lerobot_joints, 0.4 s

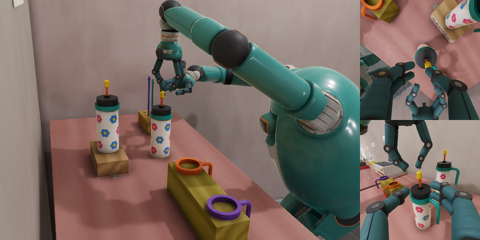R joints 82 64 -48 114 112 -19 64, 524 28 223, 27 96 -11, 96 -27 -2, 40, tips 0 -29 145, 12 28 147, -12 28 146. L joints 140 54 -86 77 -62 101 37, 526 110 265, 0 0 -100, 95 -31 0, 21, tips 0 19 146, 12 -18 146, -12 -19 147. Torso joints 408. Base. Camera 360 1142 527, 11 -93 -34, -99 -13 5
{"right_j1.pos": 82.3, "right_j2.pos": 64.1, "right_j3.pos": -48.3, "right_j4.pos": 114.0, "right_j5.pos": 112.4, "right_j6.pos": -18.6, "right_j7.pos": 64.0, "right_grip.pos": 31, "right_thumb_x.pos": 0.0, "right_thumb_y.pos": -29.0, "right_thumb_z.pos": 145.5, "right_index_x.pos": 11.5, "right_index_y.pos": 27.5, "right_index_z.pos": 146.8, "right_middle_x.pos": -11.5, "right_middle_y.pos": 27.8, "right_middle_z.pos": 146.3, "left_j1.pos": 140.0, "left_j2.pos": 54.1, "left_j3.pos": -86.1, "left_j4.pos": 77.3, "left_j5.pos": -61.8, "left_j6.pos": 101.3, "left_j7.pos": 37.2, "left_grip.pos": 16, "left_thumb_x.pos": 0.0, "left_thumb_y.pos": 19.5, "left_thumb_z.pos": 146.0, "left_index_x.pos": 11.5, "left_index_y.pos": -17.8, "left_index_z.pos": 146.5, "left_middle_x.pos": -11.5, "left_middle_y.pos": -18.5, "left_middle_z.pos": 146.7, "t1.pos": 408.3, "forward.pos": 0.0, "left.pos": 0.0, "turn_left.pos": 0.0}

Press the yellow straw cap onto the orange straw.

{"right_j1.pos": 82.3, "right_j2.pos": 64.1, "right_j3.pos": -48.3, "right_j4.pos": 114.0, "right_j5.pos": 112.4, "right_j6.pos": -18.6, "right_j7.pos": 64.0, "right_grip.pos": 31, "right_thumb_x.pos": 0.0, "right_thumb_y.pos": -29.1, "right_thumb_z.pos": 145.4, "right_index_x.pos": 11.5, "right_index_y.pos": 27.7, "right_index_z.pos": 146.8, "right_middle_x.pos": -11.5, "right_middle_y.pos": 27.9, "right_middle_z.pos": 146.2, "left_j1.pos": 139.5, "left_j2.pos": 54.3, "left_j3.pos": -86.1, "left_j4.pos": 78.3, "left_j5.pos": -62.1, "left_j6.pos": 100.5, "left_j7.pos": 37.6, "left_grip.pos": 16, "left_thumb_x.pos": 0.0, "left_thumb_y.pos": 20.1, "left_thumb_z.pos": 145.9, "left_index_x.pos": 11.5, "left_index_y.pos": -18.6, "left_index_z.pos": 146.4, "left_middle_x.pos": -11.5, "left_middle_y.pos": -18.4, "left_middle_z.pos": 146.8, "t1.pos": 408.3, "forward.pos": -0.1, "left.pos": 0.1, "turn_left.pos": 0.0}
